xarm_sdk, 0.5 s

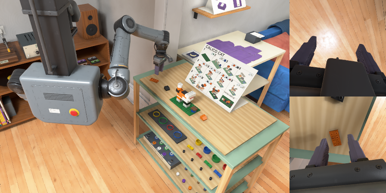R 513 -442 898, 2 3 -100, -86 51 0, 45. L 535 175 602, 0 0 -100, 0 -100 0, 94. Base. Camera -851 -429 1755, 78 5 -62, 8 -100 2
right.set_servo_cartesian([512.6, -442.3, 898.3, 179.9, 2.1, -120.7])
right.set_gripper_position(403)
left.set_servo_cartesian([534.7, 175.3, 602.3, -180.0, 0.0, 0.0])
left.set_gripper_position(850)
base.move(0.0, 0.0, 0.0)

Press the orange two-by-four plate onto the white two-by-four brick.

right.set_servo_cartesian([546.7, -413.7, 849.5, 179.8, 0.0, -118.1])
left.set_servo_cartesian([534.3, 175.6, 602.2, -180.0, 0.0, 0.0])
